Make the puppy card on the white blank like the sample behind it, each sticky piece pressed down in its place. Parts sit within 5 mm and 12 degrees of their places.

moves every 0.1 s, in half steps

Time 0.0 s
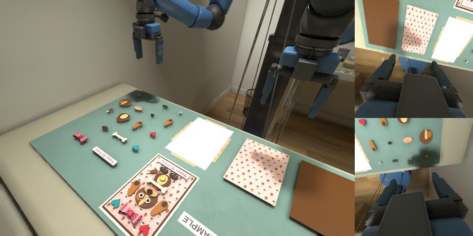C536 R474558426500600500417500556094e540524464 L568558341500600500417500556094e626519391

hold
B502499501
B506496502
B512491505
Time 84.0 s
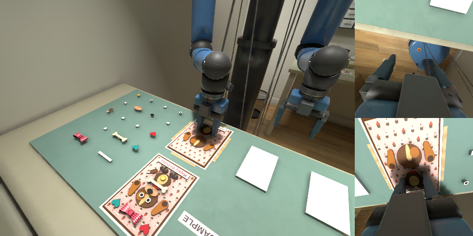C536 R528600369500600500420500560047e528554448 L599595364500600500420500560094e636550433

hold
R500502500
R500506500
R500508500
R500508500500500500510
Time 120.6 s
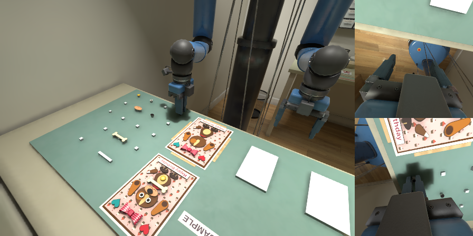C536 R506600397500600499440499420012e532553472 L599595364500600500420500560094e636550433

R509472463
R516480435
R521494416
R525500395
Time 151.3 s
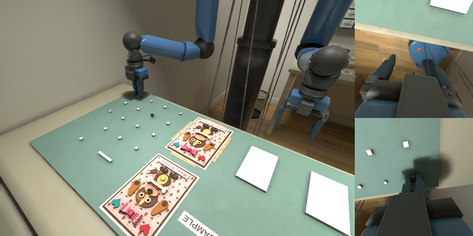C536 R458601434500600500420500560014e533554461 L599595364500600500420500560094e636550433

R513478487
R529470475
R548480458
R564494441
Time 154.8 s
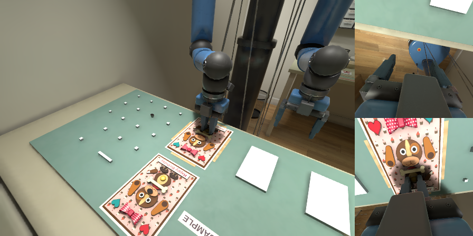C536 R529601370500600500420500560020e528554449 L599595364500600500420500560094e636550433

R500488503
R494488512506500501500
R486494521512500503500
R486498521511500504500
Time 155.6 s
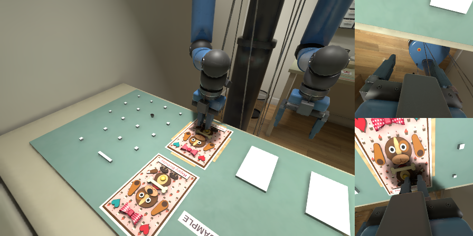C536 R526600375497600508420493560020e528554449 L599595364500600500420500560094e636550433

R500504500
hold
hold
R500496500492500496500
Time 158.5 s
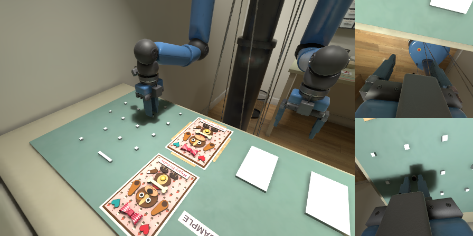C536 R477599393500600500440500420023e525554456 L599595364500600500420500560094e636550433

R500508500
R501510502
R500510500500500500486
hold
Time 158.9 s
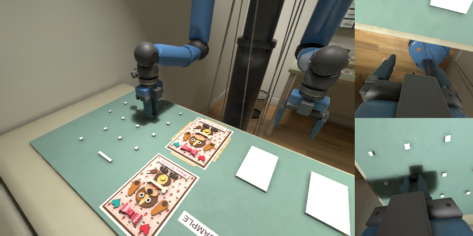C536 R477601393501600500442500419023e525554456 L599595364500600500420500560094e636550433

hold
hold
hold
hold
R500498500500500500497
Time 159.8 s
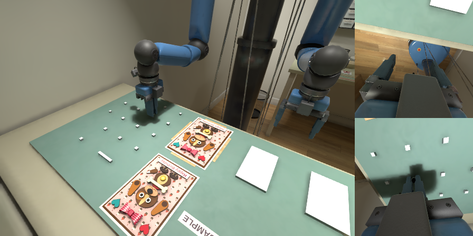C536 R479598392501600500442500419011e525554455 L599595364500600500420500560094e636550433

R552480460
R570492447
R584500436500502500500
R595502427
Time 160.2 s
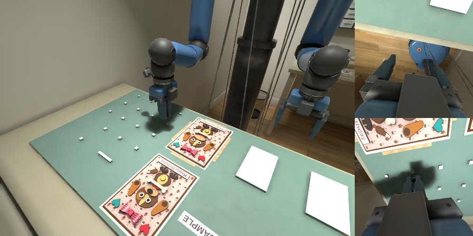C536 R493596381500600500441500419011e524554452 L599595364500600500420500560094e636550433

R599500422
R597500423
R586500434499502498500
R568502448
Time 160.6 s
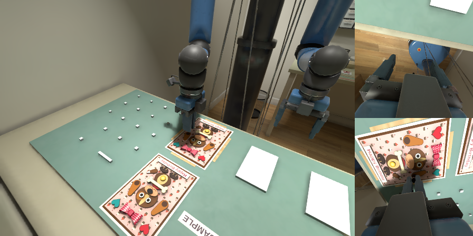C536 R514596365500600500440500420011e525553442 L599595364500600500420500560094e636550433

R548508464
R529512478
R513512490
R503510498
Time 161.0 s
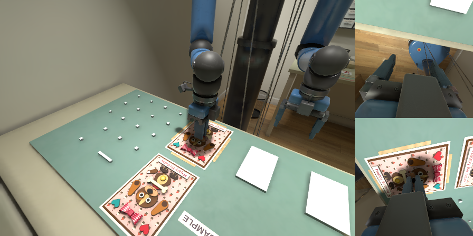C536 R521598359500600500440500420011e526552438 L599595364500600500420500560094e636550433

R500506500500500500500
hold
hold
R498500501
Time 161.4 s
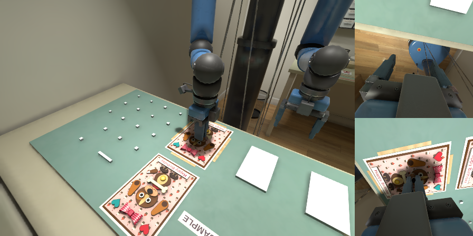C536 R521599359500600500440500420011e526552438 L599595364500600500420500560094e636550433

R497500502
R497502502
hold
R500504500
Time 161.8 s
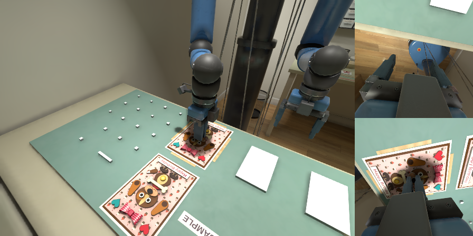C536 R521599359500600500440500420011e526552438 L599595364500600500420500560094e636550433

R500504500500500500506
R500502500
R500502500
hold
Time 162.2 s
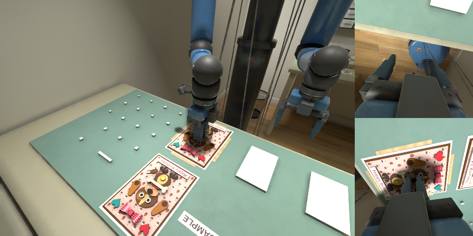C536 R521600359500600500440500420017e526552438 L599595364500600500420500560094e636550433

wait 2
R500498500
R500492500
R500488503
R500490513506500501500
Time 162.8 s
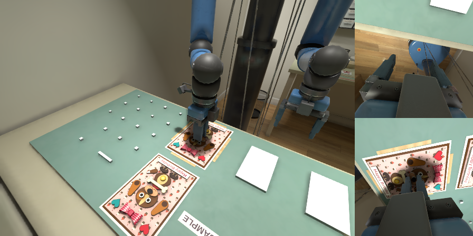C536 R521599359500600500440500420017e526552438 L599595364500600500420500560094e636550433

R499494526513500500500
R499496526513500500500
R499498518508500501500
R500504510504500499500
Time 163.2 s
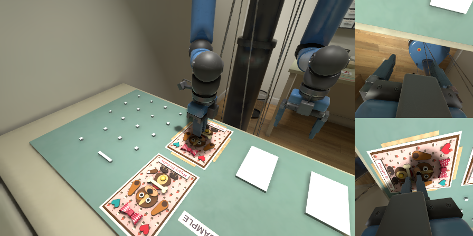C536 R520598364500600508440506420017e526552438 L599595364500600500420500560094e636550433

R501506504
R498506501
R500504500
hold
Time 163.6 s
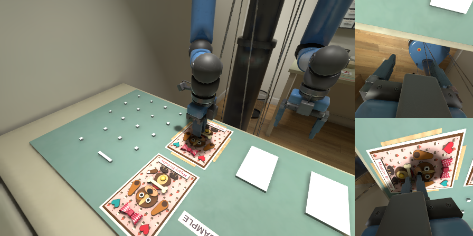C536 R520599365500600509440507420017e526552439 L599595364500600500420500560094e636550433

hold
R500496500490500500500
R500490500483500501500
R500484500487500500500
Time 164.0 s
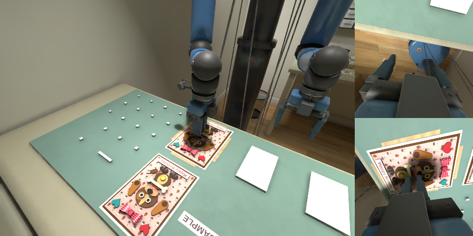C536 R520598365500600502440502420017e526553442 L599595363500600500420500560094e636550433

R498484501496502501540
R495488504497508500540
R489492506497518500540
R479492509494532499540
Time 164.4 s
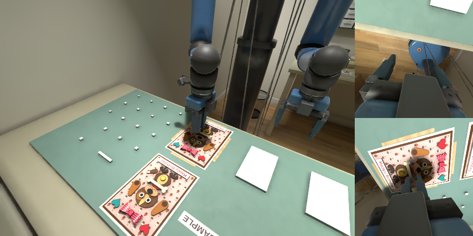C536 R519595366500600499435499424017e526553444 L599595364500600500420500560094e636550433

R473488513492542499540
R465486520492554499540
R459484522489562498540
R456484521489564498533
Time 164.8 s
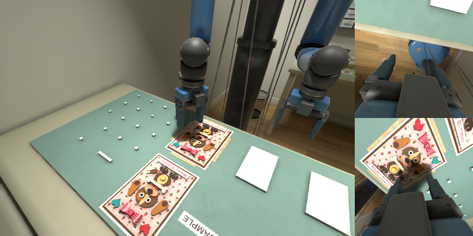C536 R512592369499600491410496456075e526554450 L599595364500600500420500560094e636550433

R454484522489566498500
R454482522487566500500
R455484524487566500500
R456484521489564498500
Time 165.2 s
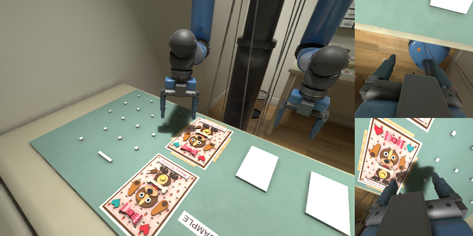C536 R502589374494598483400495505094e527554457 L599595364500600500420500560094e636550433

R456482521489564498500
R460484520490558500500
R466488518492548499500
R474490512494536499500
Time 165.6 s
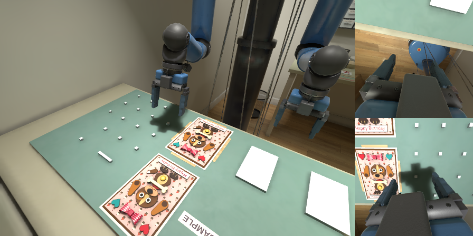C536 R493585379487597480412498547094e528554461 L599595364500600500420500560094e636550433

R482494509496526501500
R488496507497516500500
R494498505497510500500
hold
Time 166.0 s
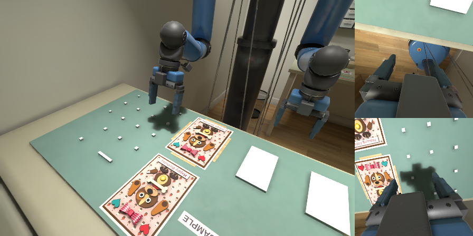C536 R490584380485597479420500560094e529554462 L599595364500600500420500560094e636550433

hold
hold
hold
hold
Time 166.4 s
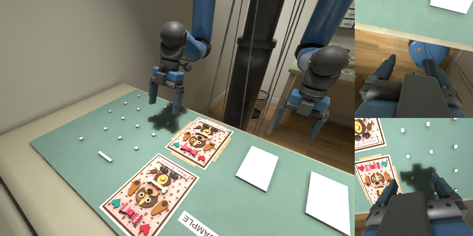C536 R490584380484597479420500560094e529554462 L599595364500600500420500560094e636550433

hold
hold
hold
hold
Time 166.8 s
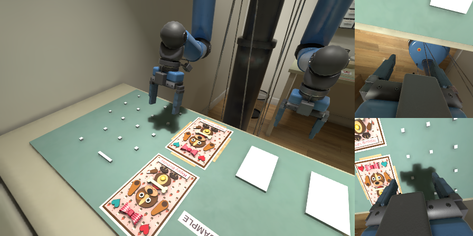C536 R490584380484597479420500560094e529554462 L599595364500600500420500560094e636550433

done
